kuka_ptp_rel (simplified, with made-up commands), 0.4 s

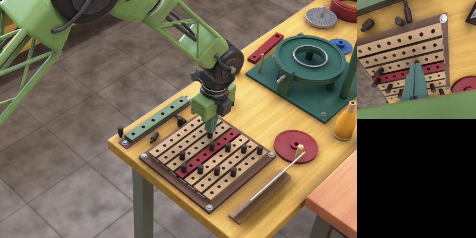R joints 10 46 94 0 40 -100, 906 -150 48, 0 0 -100, 100 0 0, 0. Torso joints 544. Camera 75 -783 1134, 53 47 -71, 69 -72 4

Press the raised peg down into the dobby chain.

PTP_REL {A1 -0.01, A2 0.83, A3 0.09, A4 0.00, A5 -0.85, A6 0.00}
